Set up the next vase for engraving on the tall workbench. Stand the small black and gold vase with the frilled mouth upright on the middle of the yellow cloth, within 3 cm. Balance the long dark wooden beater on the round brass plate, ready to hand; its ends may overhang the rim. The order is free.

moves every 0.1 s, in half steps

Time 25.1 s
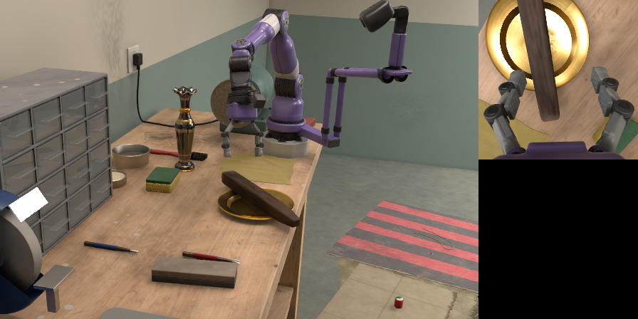C520 R505607554506594467410491457071

R426438543514520503504
R428442549514520505500
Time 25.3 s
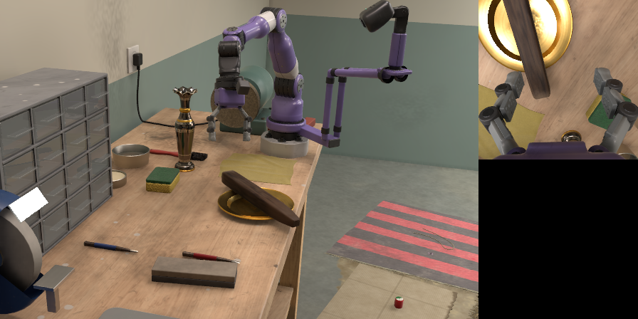C520 R497600558503596471407492463075

R432444555514522505504
R435446563514524505500
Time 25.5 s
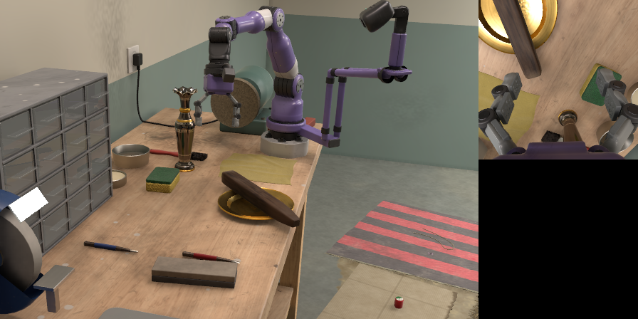C520 R490593564500597475405492471079

R437450569516524505500
R441456575516526503500
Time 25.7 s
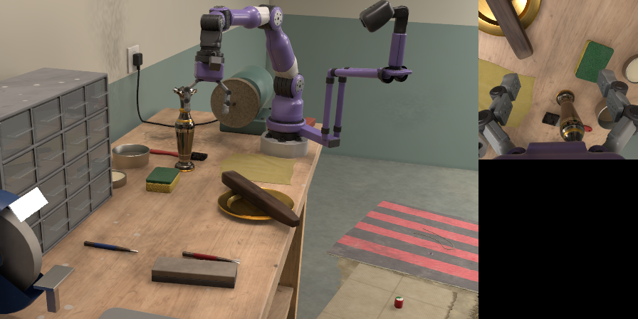C520 R483588572496598481403492479079

R444460582516528501503
R450466588514530499500
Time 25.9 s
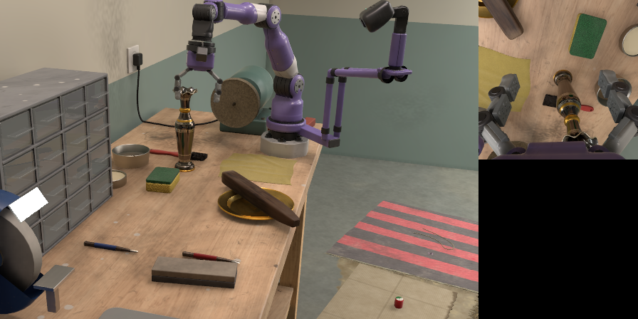C520 R477583581494599487401493489082

R456474592514530497500
R464478595514532495500
